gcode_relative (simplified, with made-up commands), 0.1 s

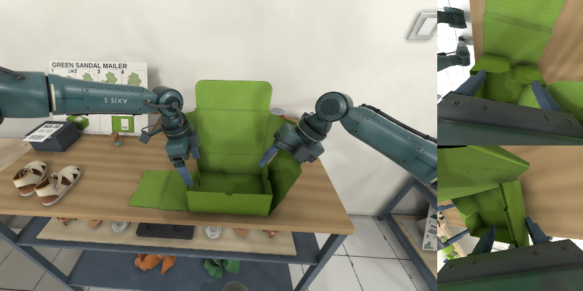R 522 -117 115, 1 46 -89, 0 -89 -46, 63. L 525 112 95, 0 -21 -98, 100 -1 0, 98. Base. Head 4 38. Camera 114 6 496, 79 6 -61, 7 -100 0

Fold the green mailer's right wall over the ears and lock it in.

T1 G91 G1 X-0.7 Y9.5 Z5.5 A-2.9 B0.1 C0.0 S67.6
T2 G91 G1 X0.0 Y0.0 Z0.0 A0.0 B0.0 C0.0 S98.5
